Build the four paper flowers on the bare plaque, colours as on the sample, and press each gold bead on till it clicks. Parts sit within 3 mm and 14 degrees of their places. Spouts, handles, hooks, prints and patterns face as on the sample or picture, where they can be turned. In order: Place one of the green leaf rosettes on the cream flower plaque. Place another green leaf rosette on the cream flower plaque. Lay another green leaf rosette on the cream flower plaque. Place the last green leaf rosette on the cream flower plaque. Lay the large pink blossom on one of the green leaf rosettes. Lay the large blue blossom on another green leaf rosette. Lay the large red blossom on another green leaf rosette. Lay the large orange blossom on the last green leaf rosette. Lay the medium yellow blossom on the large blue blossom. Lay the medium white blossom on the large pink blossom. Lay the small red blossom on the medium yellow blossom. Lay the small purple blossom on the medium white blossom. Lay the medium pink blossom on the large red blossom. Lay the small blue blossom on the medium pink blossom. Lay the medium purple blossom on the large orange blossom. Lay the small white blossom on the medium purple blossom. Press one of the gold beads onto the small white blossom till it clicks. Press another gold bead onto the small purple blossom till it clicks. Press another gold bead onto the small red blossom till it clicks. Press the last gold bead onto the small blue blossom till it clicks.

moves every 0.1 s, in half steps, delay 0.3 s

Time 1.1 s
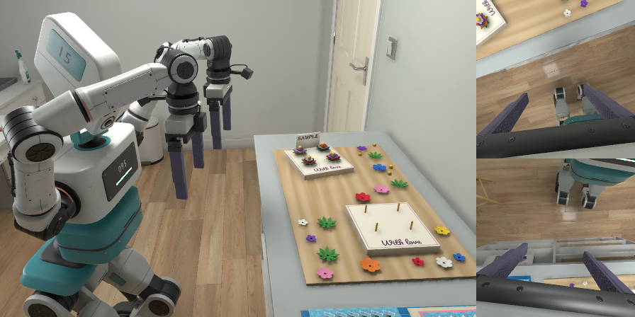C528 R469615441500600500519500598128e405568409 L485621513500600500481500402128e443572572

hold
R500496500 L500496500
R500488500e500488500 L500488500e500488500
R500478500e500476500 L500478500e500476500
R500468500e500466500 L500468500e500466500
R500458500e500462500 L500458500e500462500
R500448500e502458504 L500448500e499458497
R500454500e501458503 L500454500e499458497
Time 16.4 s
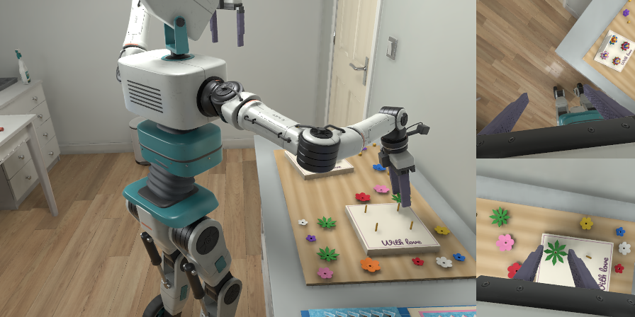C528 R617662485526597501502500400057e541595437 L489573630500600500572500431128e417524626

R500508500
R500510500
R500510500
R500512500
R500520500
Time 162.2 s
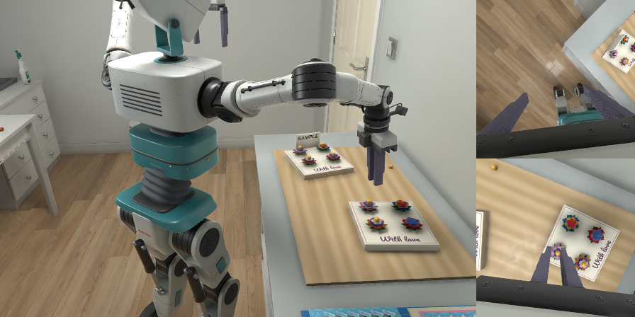C528 R599650497512599503526500403020e542559447 L469573630500600500583500444128e396525614

B500500572
B500500574
B500500573
B500500569
R500500500 B500500563
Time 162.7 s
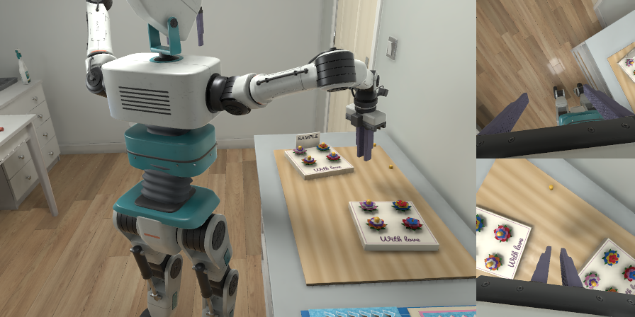C528 R600650540511599506550500413020e559559477 L441573635500600500594500466128e374525600

L500500500 B500500556
B500500546
R501500498 B500500534
B500500522
R501500498 L503500499 B500500510
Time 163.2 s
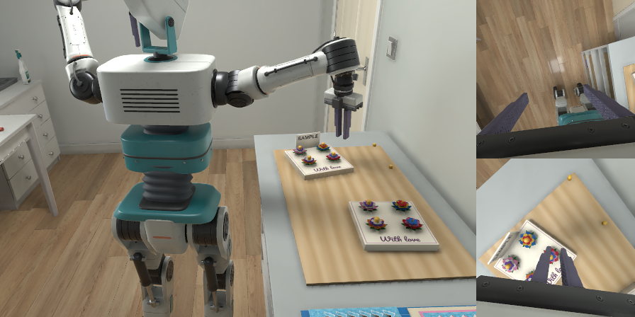C528 R592650579509599508569500428020e567559507 L414573632500600500600500490128e358525583

R502500497
hold
R500500500
hold
hold
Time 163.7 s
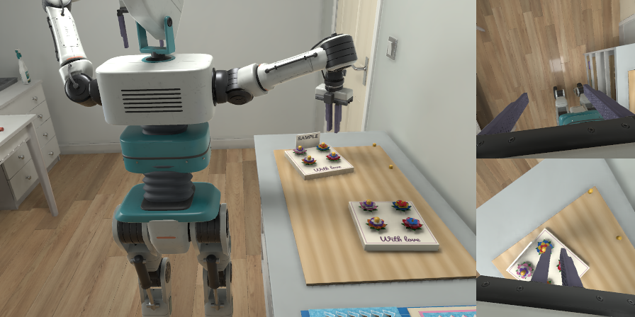C528 R589650587509599509573500432020e567559511 L408573630500600500600500496128e356525580

hold
R513506506500504500500
R529512510500508500500
R548520517500512500500
R563526524501514498500
R575532531501514498500
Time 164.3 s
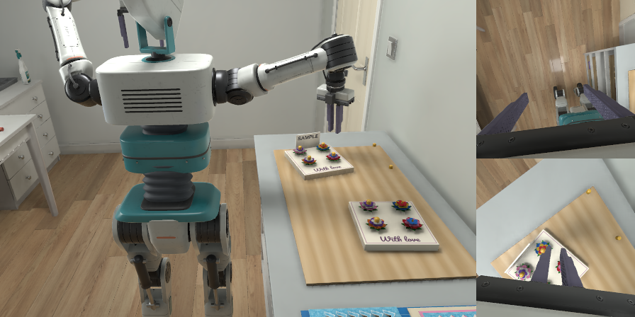C528 R592652588509599509571500430020e569560513 L408573630500600500600500496128e356525580

R585536533501514498500
R589536535501514498500
R589536535502514497500
R589534535502514497500
R589534535502514497500
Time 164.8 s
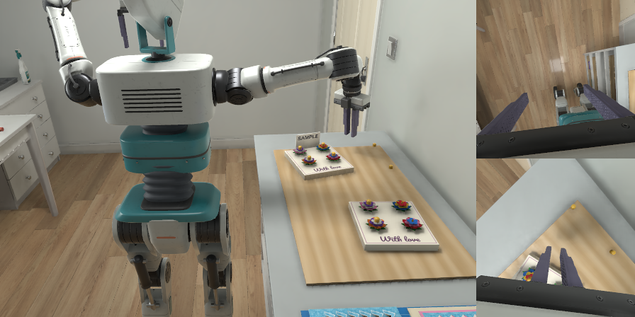C528 R613660596510599508561500421020e575573526 L408573630500600500600500496128e356525580

R579532531500514496500
R566528526500514496500
R547518519500512496500
R531510511500510496500
R517506506
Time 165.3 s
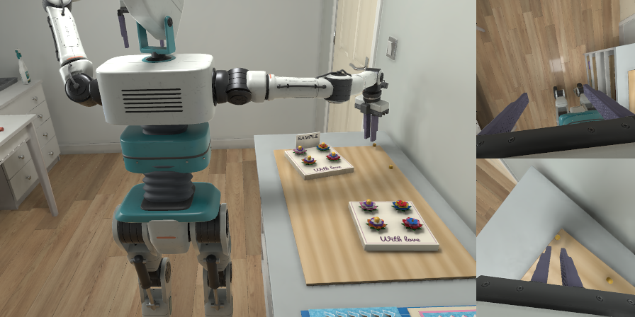C528 R635670605512599507550501413020e575596545 L409573631500600500600500496128e356525580

R506506501
hold
R502500501
hold
hold
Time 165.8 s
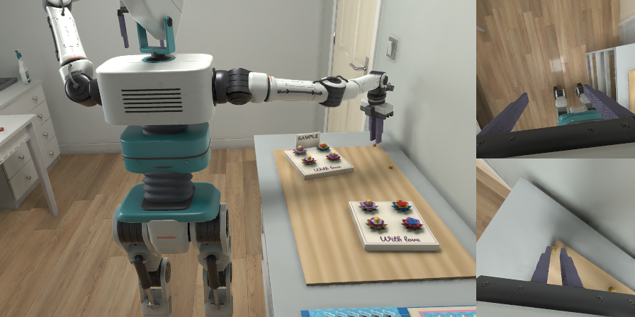C528 R638672606514599507546500411020e574600551 L408573630500600500600500496128e356525580

R497500505
R497500510
R499508506
R500518500
R500520500
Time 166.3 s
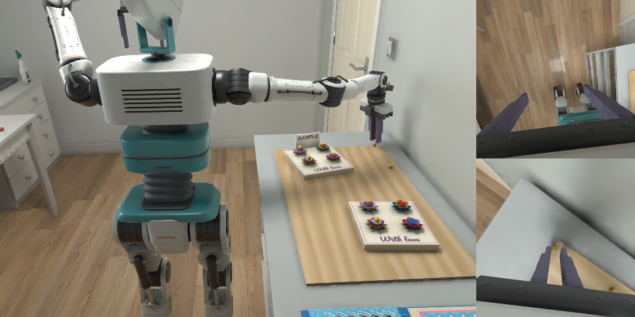C528 R638672607514599507546500411020e574600552 L408573630500600500600500496128e356525580

R500518500
R500512500
R500506500
hold
R500502500
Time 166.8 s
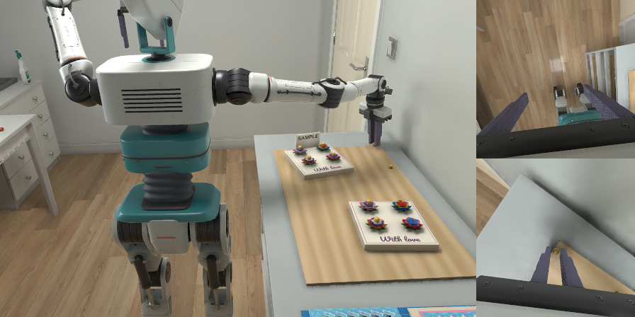C528 R638676607514599507546500411020e573602553 L408573630500600500600500496128e356525580

R500500500500500500479
R500500500
hold
hold
hold
hold
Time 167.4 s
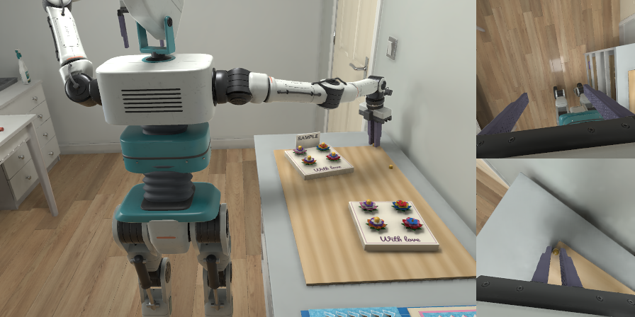C528 R638677607514599507546500411013e573602553 L408573630500600500600500496128e356525580

R500498500
R499486495
R498476485
R494480459502506501500
R491486434502510501500
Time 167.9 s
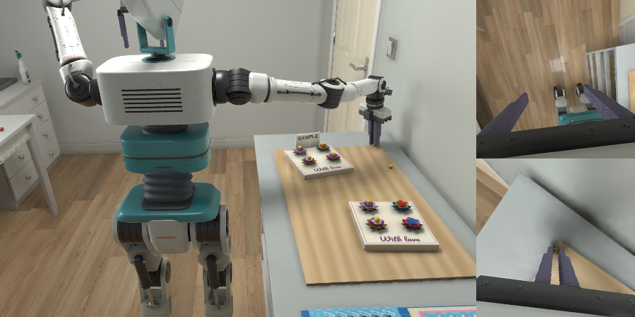C528 R638675607514599507546500411013e573601552 L408573631500600500600500496128e356525580

R486488415499510502500
R481488404499510502500e503394429
R480488402501512503500e489394440
R482490398501514503500e483410450
R485490397499512502500e480428455
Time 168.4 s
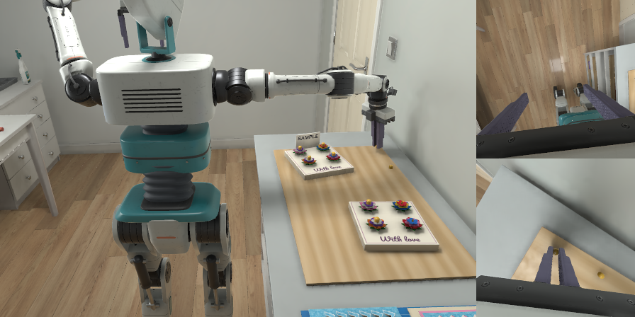C528 R635671589515599506539499408013e576582532 L408573630500600500600500496128e356525580

R484490399499512502500
R483490401499512502500
R483490401499510502500
R484490402500510500500
R484490402500512500500
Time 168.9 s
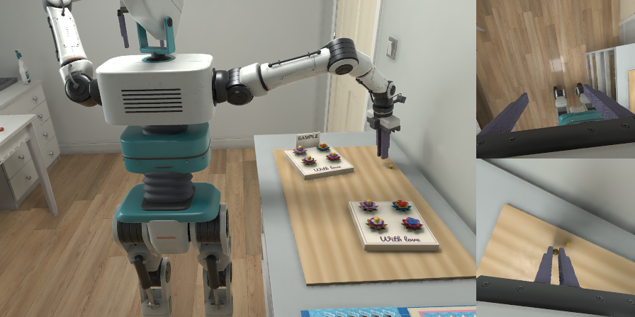C528 R630668560515599505527500404013e570561519 L408573630500600500600500496128e356525580

R483490401499512502500
R484490402499512502500e471482452
R484490402497512501500e469486451
R483492401497510501500e470488454
R485490400500510500500
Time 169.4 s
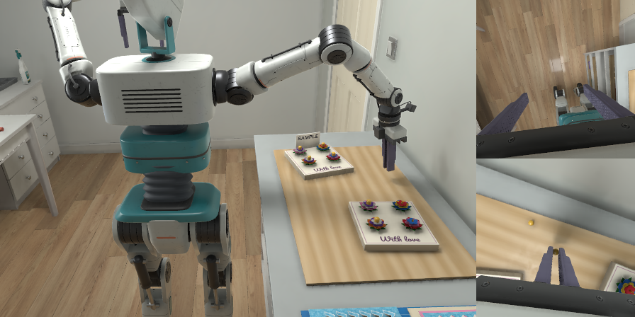C528 R626666533515599503516501401013e562552506 L408573630500600500600500496128e356525580

R484490402500512500500
R484490402499512502500
R483490404499512502500
R484492414500512500500
R488492427498512499500
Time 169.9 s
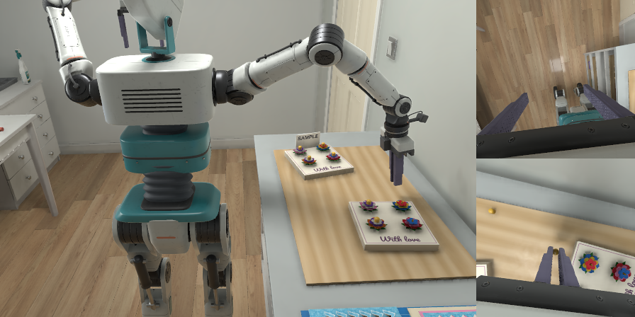C528 R622663505515599501506501400013e553550493 L408573630500600500600500496128e356525580

R492494448498510499500
R496496467500508500500
R499502486
R500504496
R500504500497500501500
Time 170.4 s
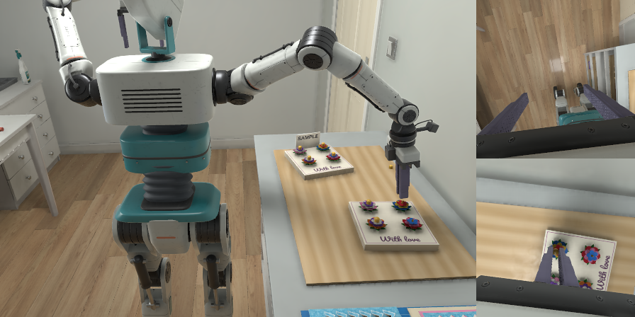C528 R618661488515599500495501400013e547551486 L408573630500600500600500496128e356525580

hold
hold
hold
R500506500
R500512500
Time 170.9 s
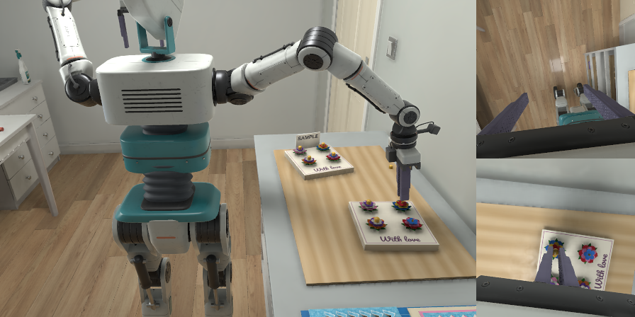C528 R619662487515599499495500400013e548551487 L408573630500600500600500496128e356525580

R502514501
R502512501
R500510500
R500510500
R500514500
R501514498
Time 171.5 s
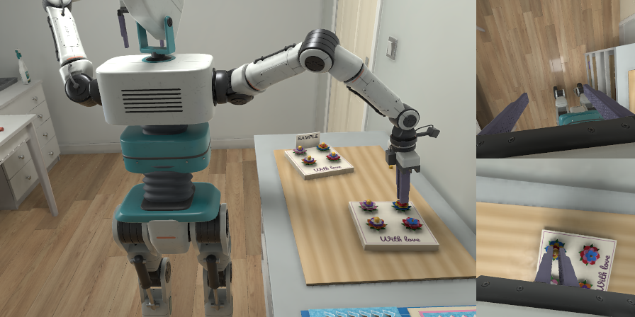C528 R619665487515599499495500400013e549552487 L408573630500600500600500496128e356525580

R503518499
R503522499
hold
hold
R502512501
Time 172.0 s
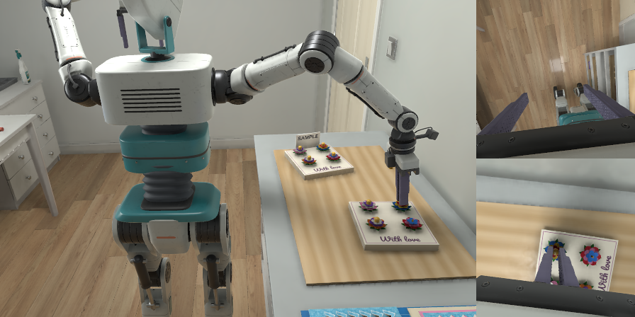C528 R619666487516599499495500400013e550553486 L408573631500600500600500496128e356524580

R502502501
R500498500
hold
R500496500
hold
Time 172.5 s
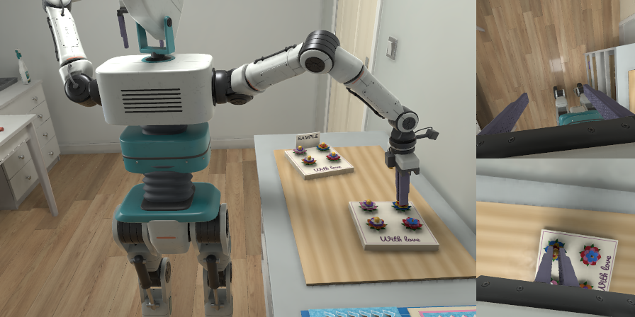C528 R619666487515599499495500400013e549553487 L409573630500600500600500496128e356525580

hold
R500498500
R500500500500500500510
R500500500500500500508
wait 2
R500498500
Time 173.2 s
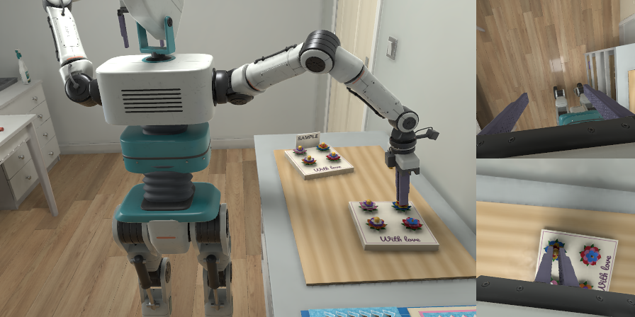C528 R619666487515599499495500400013e549553487 L408573630500600500600500496128e356525580

R502486501e491498492
R502474508e489490496
R507476535502502501500e505486515
R515488560501504505500
R520502582500504507500
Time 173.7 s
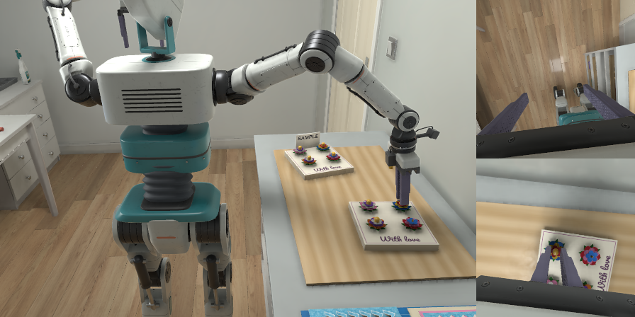C528 R619664487515599499495500400021e548552486 L409573630500600500600500496128e356524580

R526512593501504505500
R527516595500504504500
R526516597500504504500
R526516597502504504500
R526516597502504504500
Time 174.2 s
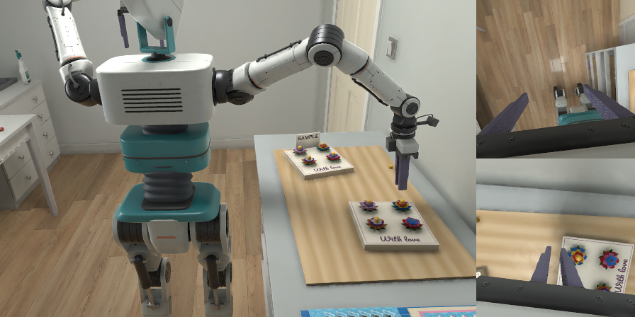C528 R624663507511599499491500400021e558552499 L408573630500600500600500496128e356524580

R527516595501504505500
R527516595501504505500e534544548
R526516597e531548545
R525516594501502503500
R524514584501504505500
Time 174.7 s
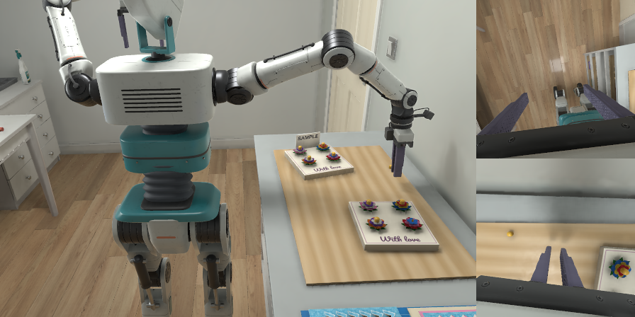C528 R631667534505600499487500401021e569561514 L408573630500600500600500496128e356525580

R520512571501504505500
R514508550501504503500
R507506530502504501500
R505506515
R502506504
